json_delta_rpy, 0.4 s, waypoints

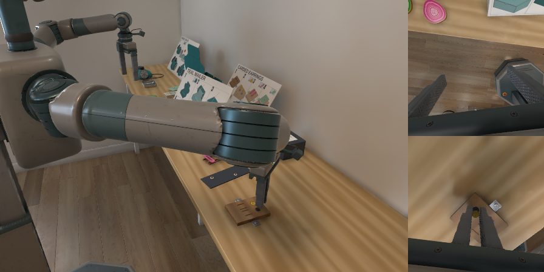R 535 -455 53, 0 0 -100, -93 -35 0, 15. L 539 459 255, 0 0 -100, 0 -100 0, 128. Base. Camera -47 -918 665, 54 70 -46, 79 -61 0

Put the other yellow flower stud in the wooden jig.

{"right": {"position": {"x": 0.2, "y": 0.7, "z": -24.4}, "grip": 0.11}, "left": {"position": {"x": 0.0, "y": -0.1, "z": 0.1}}}
